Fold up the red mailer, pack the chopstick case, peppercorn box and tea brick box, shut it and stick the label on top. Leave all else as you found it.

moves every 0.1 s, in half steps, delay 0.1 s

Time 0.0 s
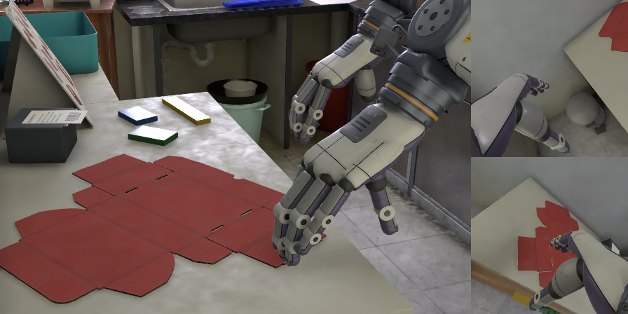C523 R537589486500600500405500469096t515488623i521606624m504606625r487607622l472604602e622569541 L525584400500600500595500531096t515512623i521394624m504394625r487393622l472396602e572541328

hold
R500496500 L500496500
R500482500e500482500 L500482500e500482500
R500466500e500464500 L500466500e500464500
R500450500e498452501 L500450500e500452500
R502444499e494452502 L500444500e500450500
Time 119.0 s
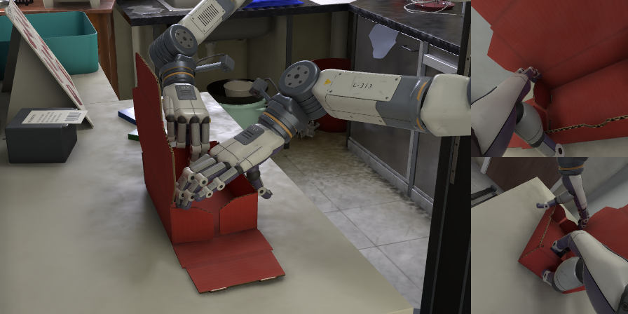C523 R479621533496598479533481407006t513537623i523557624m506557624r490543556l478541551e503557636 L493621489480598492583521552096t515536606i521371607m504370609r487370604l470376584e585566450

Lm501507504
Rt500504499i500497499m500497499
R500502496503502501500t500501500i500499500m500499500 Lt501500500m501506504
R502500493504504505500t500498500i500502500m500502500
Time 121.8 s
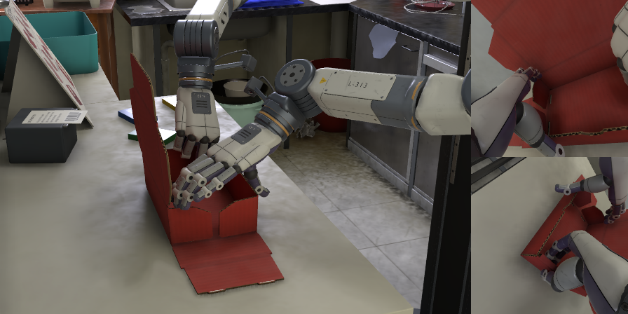C523 R480623532474595517530525408004t515536623i522555623m506555622r490541557l479541552e497557623 L493621489481598491581520555096t515537606i521371607m504369608r487370604l470376584e584567452

R495506508460500479500 Lt500499500
R494504507458500479500t501529485i499491496r500501499
R496504506458500479500 Lt500499500
R495504504469502486500t501527487i499489496m499488494
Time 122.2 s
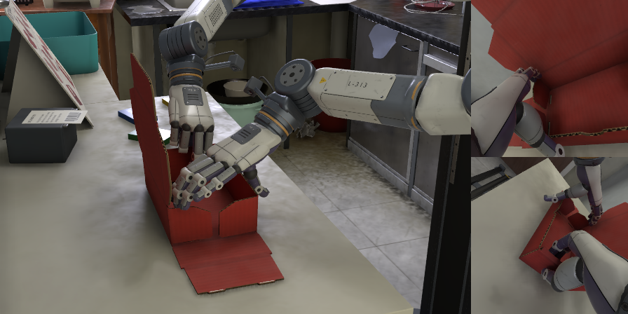C523 R480622532488599492531496405003t515539622i523557624m506557623r490542556l478542551e500556633 L492621489481598492581521555096t515537606i521371607m504369608r487370604l470376584e584567452

R496504500485502493500 Lt501499501m499513506
hold
Lm499514506
hold
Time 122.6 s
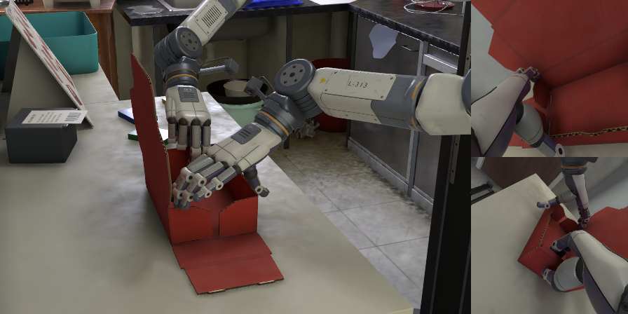C523 R480622533493597479530481406003t514539622i524557624m506557624r490543556l478542551e503557636 L493621489481598492581520555096t515537606i521371607m504369608r487370604l470376584e584567452

R499508496t500523490i498491496m500489494
R500516496500502496500t499517493i498494497m500492496
R503524497502502495500t498514495i499496498m500493496
R503532497t498512496i499497499m499495497
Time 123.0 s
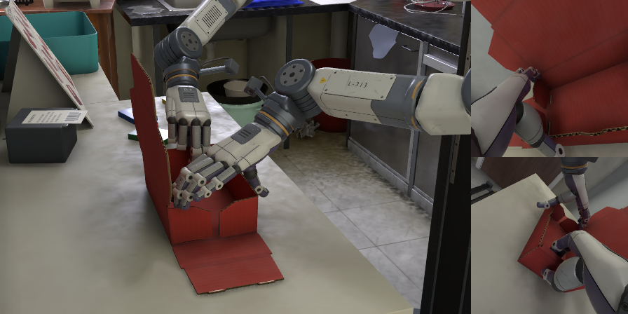C523 R480622533493597479530481406004t514538622i523557624m506557624r490543556l478542551e503557636 L493621489481598492581520555096t515536606i521371607m504369608r487370604l470376584e584567452

R501540497t503512496i500498499m500497498
R502546499t503511496 Lm500511506
R502550499504500494500t503511496m500498499 Lm500510506
R503550501t502511497i500499500m500499500
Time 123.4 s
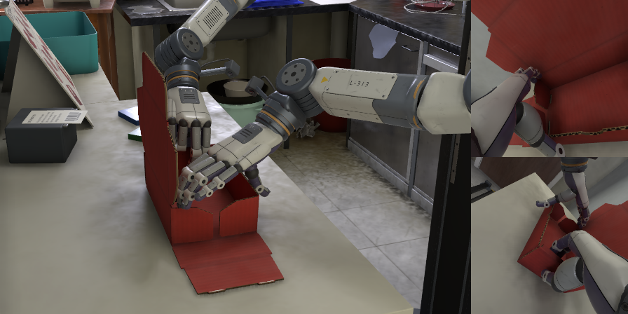C523 R480623532492597478529481406006t514536623i523556623m506556623r490544555l478542551e503558636 L493621489481598491581521555096t515536606i521371607m504372608r487370604l470376584e584567452

R492506496502500499500t502511497 L492506496502500499500
Lm500510505
R493506494499500496500 Lm500508504
Rt501511497i499497500m499496499 L500508500502500495500t499500500m501506503
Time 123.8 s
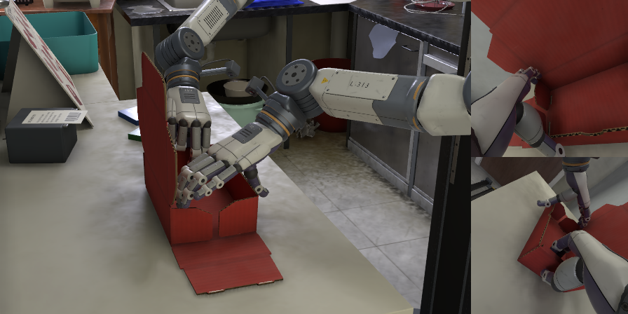C523 R479623532491597479530482406006t515536623i523557624m506557624r490543555l478542551e503558636 L492621489479597491581522555096t515536606i521371607m503373610r487370604l470376584e584567452

Ri499497499 Lm501505503
hold
Lm501504502
R501506497t501506498i500499499m500498499 L500512500504500494500t501500500
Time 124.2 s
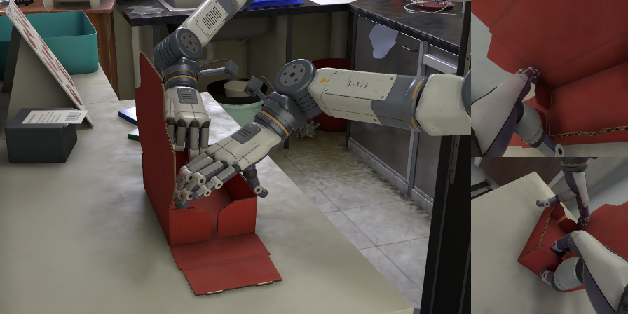C523 R479623532492597478530482406006t515536624i523557624m506557624r490543555l478542551e503558636 L492621489480598491581522555096t514536606i521371607m503373610r487370604l470376584e584567452

R500502496503502497500t500500499i500500501m501500500 L501520502507498489500m501503501
R502500493505502496500t500498500i500502501m500502500 L503522501506498487500m501503502
R501498491505500496500t500496500i500504500m500504500 L502520499507498489500m501505503
R499498492503500497500 Lt501500500
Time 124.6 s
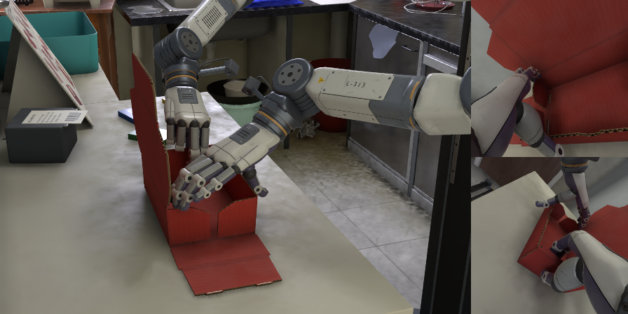C523 R479622531493598480529483406009t514534624i523558625m506558624r490543555l478542551e503557635 L492621489482598492581519556096t515536606i521371607m504367606r487370604l470376584e583567452

R498498494m500502500 Lm501510506
Rt501502499m500501500 L502516499m500512507
hold
Rt501504499 Lm500513508
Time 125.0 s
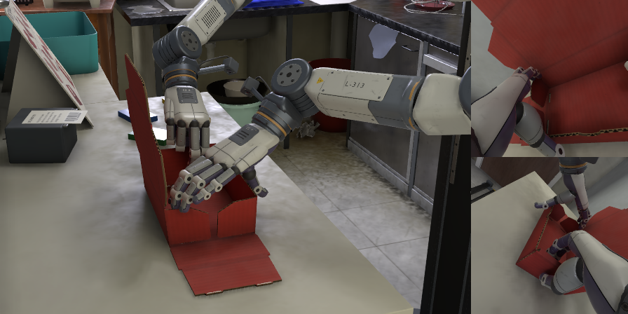C523 R480622530494598481529484406017t514529624i523562624m506562624r490543555l478542551e502557634 L492622489483598492581519556096t515537606i521371607m505365605r487370604l470376584e583567452

Ri500499500 Lm500514508
Lm500515508
Rt500504499 Lm500516509
R497504497t500505499 Lm500517509
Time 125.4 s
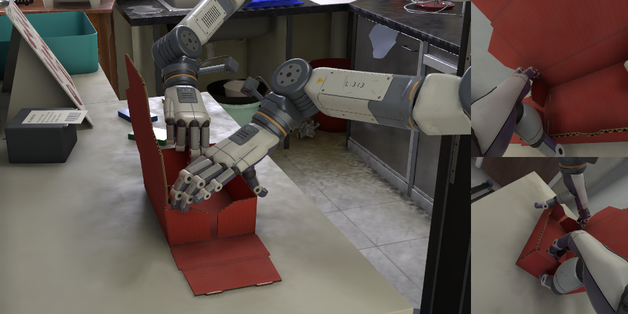C523 R479622530494598481529484406017t515530624i523562624m506562624r490543555l478542551e502557634 L492621489483598492581519556096t515537606i521371607m504366606r487370604l470376584e583567452

hold
Rm499499499 Lm500517509
Rt501505499 Lm501517508
Rt501506499i499498500 Lm501517508
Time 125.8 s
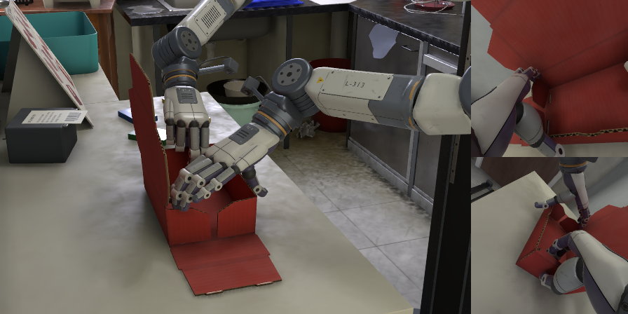C523 R479622530494598481529484406017t514530624i523562624m506562624r490543555l478542551e502557634 L492621489482598492581520556096t515537606i521371607m504368607r487370604l470376584e583567452

R497502497502500499500i500500501m501500500r500497511l501497509 Lm501517508
R499504496506500504500t502518494i499494498m501494498r500497508l501497507 L502520499505498492500
R499504496512500508500t504530488i499487495m500488495r500499504l501499503 L500520500505494492500m501516508
R499506496515500512500t504533485i498485494m500486494r500501497l501501498 Lm501515508
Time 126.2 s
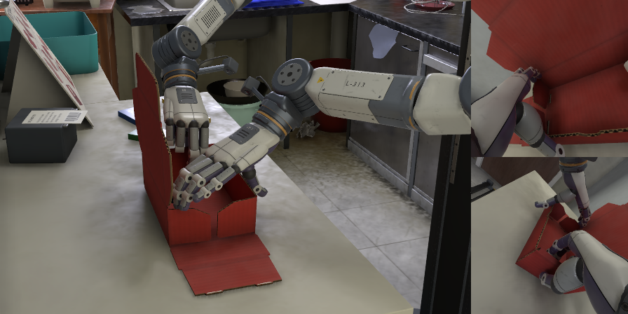C523 R479622530493598483529485405015t515532624i523561625m506561624r490540562l479539557e502557633 L492621489482598491580520556096t515537606i521371607m504370607r487370604l470376584e583567453

R498506494517500511500t503531486 Lm501515508
R498508494521500509500i499489496m500490496l500500498 L502520499
R499508492524500508500m499489496r500501497l500500498 Lm500514508
R499510492526500507500l500500498 Lm500514508
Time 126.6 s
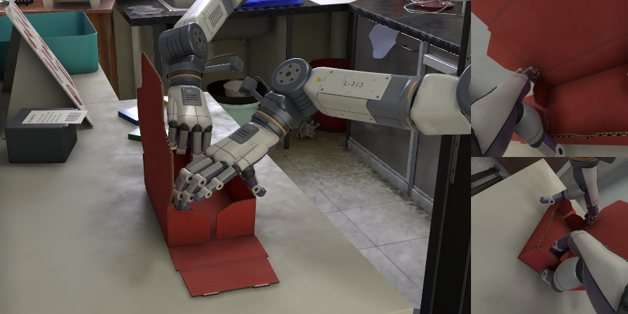C523 R479622531485599494529498404004t516538622i522557623m507556622r490541560l479540555e499556631 L492621489481598490579521558096t515537606i521371607m504371608r487370604l470376584e583568453

R498512494528500507500m499491496r500501497l500501498
R498514494529500509500
R498516494529500509500t502530485r500501498l500501498
R497516497521500505500 Lm501514507
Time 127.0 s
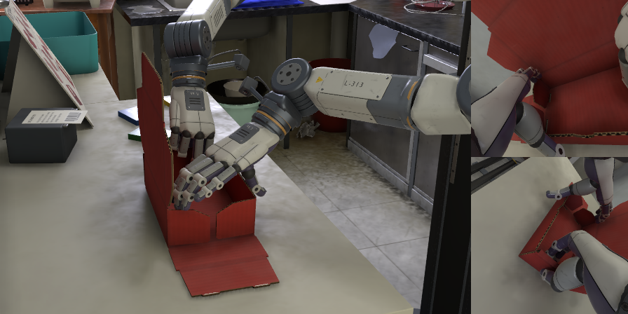C523 R479622530480598509529514405004t517537623i523555623m507555622r490542557l479541552e496556624 L492621489481598490579521558096t515537606i521371607m504370609r487370604l470376584e583568454

hold
R495512504491500493500t501531484i498492497m499493497l500501500
R495510508474500486500
R493510509463502482500
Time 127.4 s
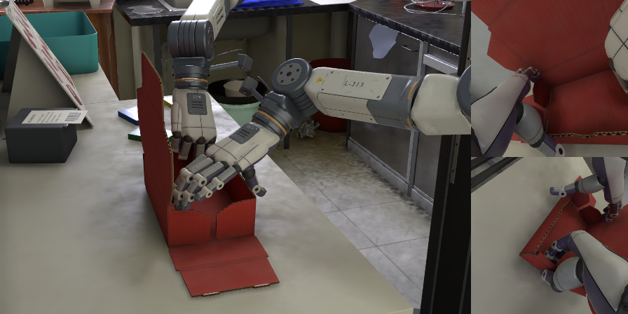C523 R479623530478596516529522407004t517536623i523554622m506554621r490543556l478541551e496556622 L492621489481598490579521558096t515537606i521371607m504370609r487370604l470376584e583568454

R493508509461502480500 Lm500513506
R492508507458500479500
R494508507461500480500t501528486i498489496m499491496
R494508502474502488500
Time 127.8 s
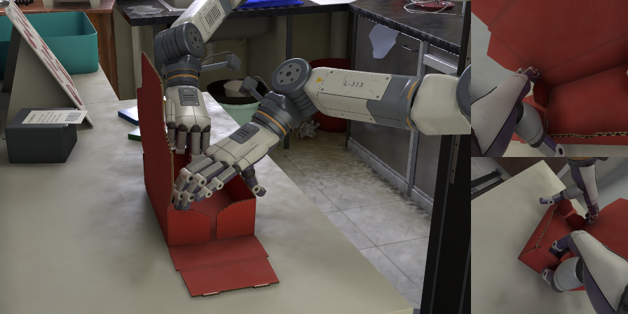C523 R479622531492599490530493405003t516538622i523557624m506556623r490543556l478542551e500557632 L492621489481598490579521558096t515537606i521371607m504370608r487370604l470376584e583568454

R496508500
Ri499488495m500489495
R495508498
hold
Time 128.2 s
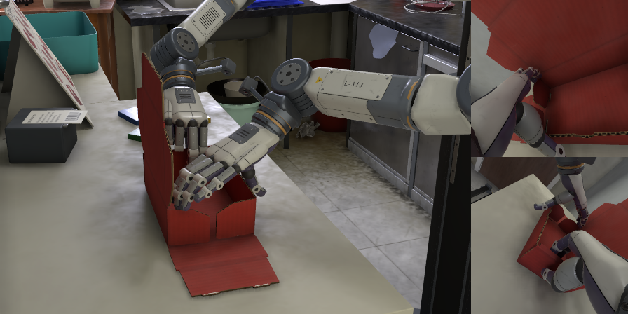C523 R479622531496598479529481406004t515538622i523557624m506557623r490543556l478542551e503558634 L492621489482598490579521558096t515537606i521371607m504370608r487370604l470376584e583568454

R497506497t500514494i498494497m499494497 L501518497507502489500m501512506
R498504494501502497500t499500500i499500500m499500500r500500501 L500518494507506489500
R499504492t500498500i499502500m499502500r500500501 L501516491507508491500
R500502489502504499500t500498500i500503500m500503500r500500501 L502514489507510491500
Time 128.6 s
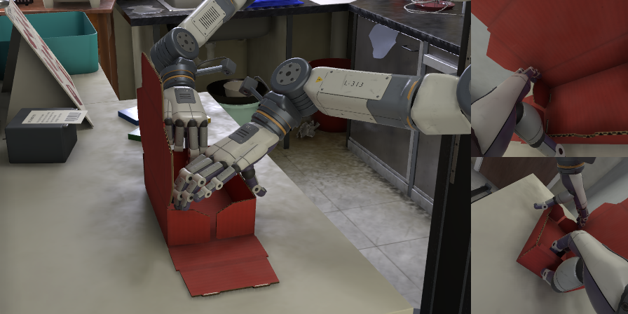C523 R479622531496598479528481406005t516537622i523557624m506557624r490543556l478542551e503558634 L492621489482598490580520557096t515537606i521371607m504371608r487370604l470376584e583567453

R500500489m500503500 L501514491507508491500t499500500
Rt500501499r500500499 Lm501510506
Rt500503499
Rt500504499 Lm501509506
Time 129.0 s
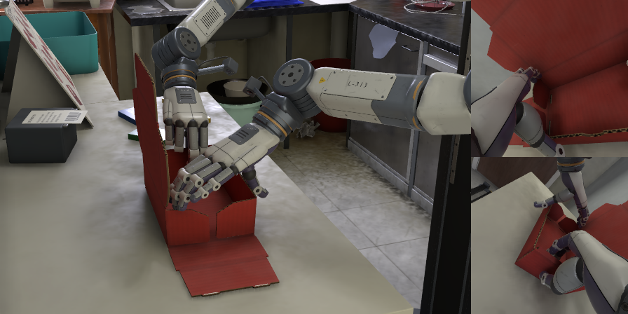C523 R479622530496598480526482405014t516531623i523561624m506561624r490543557l478542551e502558634 L492621488482598492582520553096t515537606i521371607m504371608r487370604l470376584e584566451

Rt499499501i501503501m500503501r500497510l501497508
Rt500503500i500501500m500501500r500497509
Rt500507499i500498500m500498500r500499505l501498504 Lm501510506
Rt501511498i499496499m500496499r500500497l500501498
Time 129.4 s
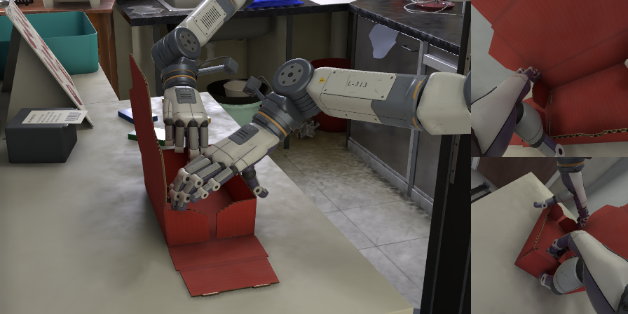C523 R479622530496598480526482405018t515530624i524563625m506563624r490540563l479539557e502558634 L492621488482598492582520553096t515537606i521371607m504370608r487370604l470376584e584566451

Rm500496499r500500497l501500497
Rt501509498r500500497l501501498 L501516497
Rt500505499i500499500m500499500r500500497l500501498
Rt500503499i501500500m500500501l500500498 Lt501499501
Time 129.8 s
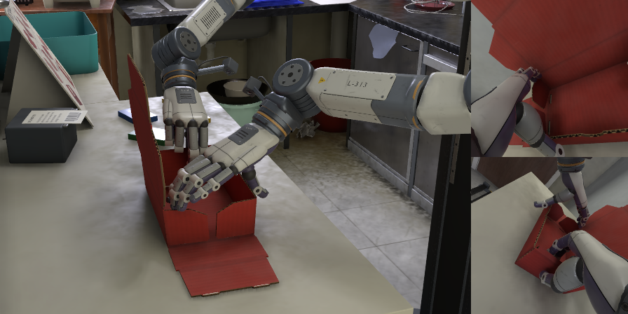C523 R479622530496598480526482405013t516533624i523560624m506560624r491540561l479540555e502558634 L492621488482598492582519553096t515537606i521371607m504369608r487370604l470376584e584566451

R499504496502500499500t500508498i500498500m500498500r499501499l500501499
R497504499504500500500t502519493i499492498m499492497e492492496
R497506499509500501500t503531486i498486495m499486493r499502499l500501499 Lm500512505
R497508499510500503500t503531485i498487494
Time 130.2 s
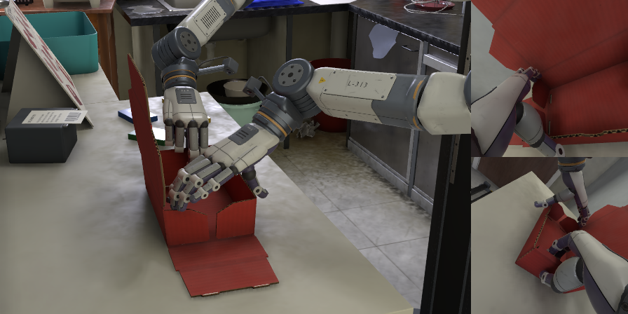C523 R479622530496598481526483405010t516534623i523559624m506559624r490541559l479541553e502557633 L492621488482598492582519553096t515536606i521371607m505369608r487370604l470376584e584566451

R499508498509500501500t503531485i498488495m500488494r500501498l500500498
R499506498504500499500 L502512499
R499506498499500498500m499489495r500500498 L502510499
R498508501495500498500 Lm499512506
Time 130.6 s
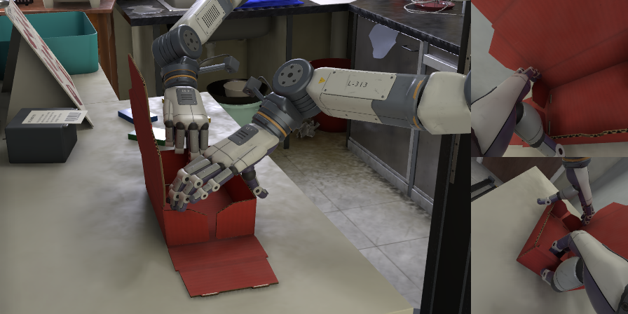C523 R479622530494599486527489404003t516537623i523556623m507556623r490543557l478541552e500556632 L492621488482598492583519553096t515536606i521371607m505369608r487370604l470376584e584566451

Lt500499500
Lt500500499
hold
hold
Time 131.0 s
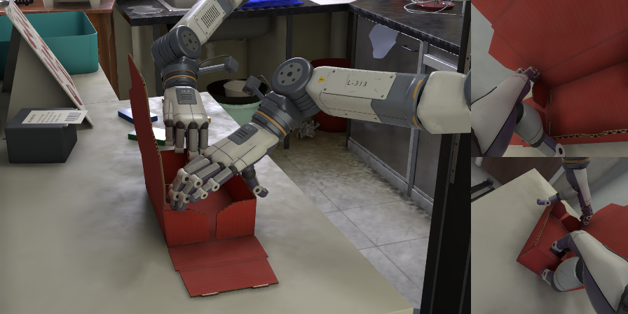C523 R479622531494599484527486405003t516538623i523556624m506556623r490543556l478541551e501556633 L492621488483598493583518553096t515536606i521371607m505369608r487370604l470376584e584566451

R500514500t503527487i498489495m500490495 Lt500499501
R500518500t502523490i499491496m500492496 Lm499512506
R503524501t501520492i499493497m500493497
R503530503t501518493i499494498m499495498 L499512498
